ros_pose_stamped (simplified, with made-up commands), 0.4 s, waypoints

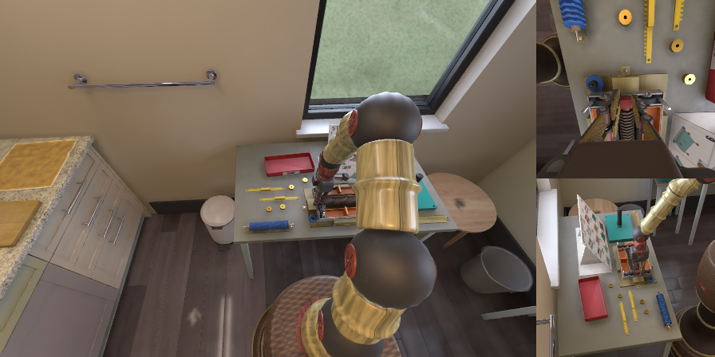R 511 -196 76, 0 -1 -100, 98 -21 0, 22. Base. Camera 49 168 951, 58 -16 -80, -27 -96 0
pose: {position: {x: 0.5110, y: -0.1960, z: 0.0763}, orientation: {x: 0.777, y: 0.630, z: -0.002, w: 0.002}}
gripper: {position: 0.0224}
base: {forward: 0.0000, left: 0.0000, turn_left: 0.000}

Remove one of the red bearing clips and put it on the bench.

pose: {position: {x: 0.5124, y: -0.1924, z: 0.0800}, orientation: {x: 0.777, y: 0.630, z: 0.000, w: 0.000}}
gripper: {position: 0.0119}
